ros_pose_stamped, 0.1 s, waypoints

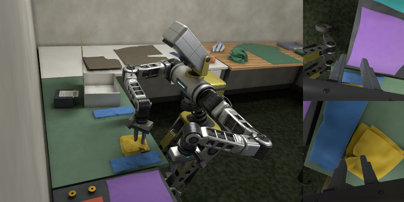R 373 119 78, -1 1 -100, 65 -76 -2, 29. L 330 423 164, 0 -17 -99, 100 -1 0, 31. Base. Camera 790 1038 895, -38 -78 -50, -92 38 11
right_pose: {position: {x: 0.3730, y: 0.1187, z: 0.0778}, orientation: {x: -0.938, y: -0.347, z: 0.005, w: 0.007}}
right_gripper: {position: 0.0290}
left_pose: {position: {x: 0.3295, y: 0.4232, z: 0.1643}, orientation: {x: 0.706, y: 0.703, z: -0.062, w: 0.060}}
left_gripper: {position: 0.0306}
base: {forward: 0.0000, left: 0.0000, turn_left: 0.000}

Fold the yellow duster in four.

right_pose: {position: {x: 0.3735, y: 0.1181, z: 0.0754}, orientation: {x: -0.922, y: -0.387, z: 0.006, w: 0.008}}
left_pose: {position: {x: 0.3291, y: 0.4224, z: 0.1640}, orientation: {x: 0.706, y: 0.703, z: -0.061, w: 0.060}}
